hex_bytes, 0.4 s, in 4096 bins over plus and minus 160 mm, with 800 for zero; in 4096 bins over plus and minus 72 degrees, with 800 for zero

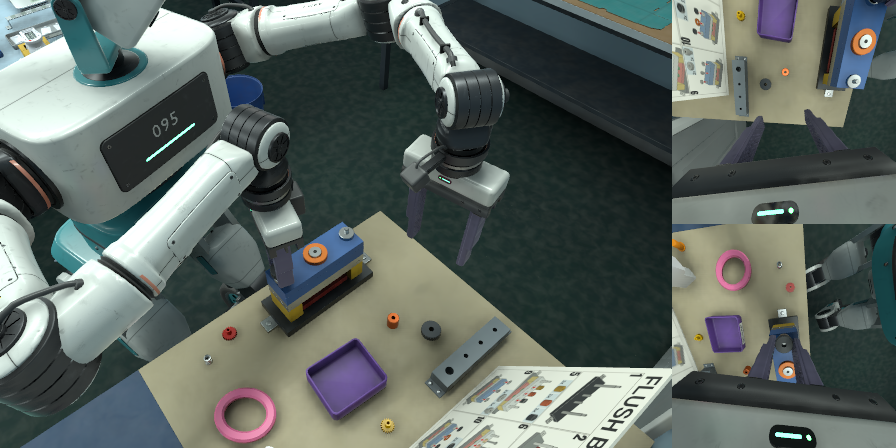R -97 614 426, 0 100 0, -40 0 91, 31. L 144 590 456, 0 100 0, -78 1 62, 76. Base. Camera 745, -2 77 64, 100 2 0

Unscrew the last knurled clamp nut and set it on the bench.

800800800800800800A4480080080080080080068E800800800
